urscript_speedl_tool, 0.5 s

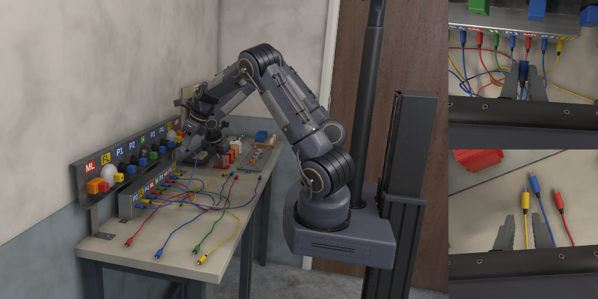R -1 506 1526, 21 91 35, 86 0 -51, 24. L -134 389 1336, -39 92 10, 26 0 97, 13. Base. Camera 571, 1 28 96, 100 -3 0

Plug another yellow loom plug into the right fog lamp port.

speedl(in_tool([0.022, 0.003, 0.024, -0.08, 0.00, 0.16]), a=5) # right
rq_move(200) # right
speedl(in_tool([0.032, 0.016, 0.029, 0.00, 0.00, 0.00]), a=5) # left
rq_move(254) # left
set_base([0.000, 0.000, 0.000])
